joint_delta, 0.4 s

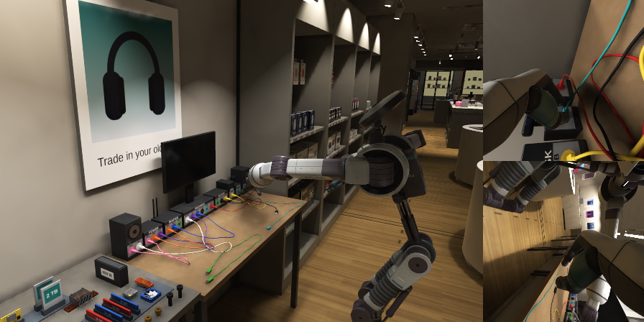R joints 98 104 -101 129 149 -47 -151, 417 -342 138, 61 44 -66, -50 86 12, 16, tips 21 33 153, 23 84 155, 9 54 92. L joints 107 0 -119 49 12 0 39, 994 -217 60, 76 -7 -65, -4 99 -15, 3, tips 19 -41 153, 24 -73 156, 9 -56 78. Torso joints 487. Base. Camera -138 1760 835, 49 -84 -24, -86 -50 1

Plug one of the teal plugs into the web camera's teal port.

R500499500499500500500501t500500500i500500500m500500500 L498493496484502509502497t502480494i503520493m500500501 B500500500
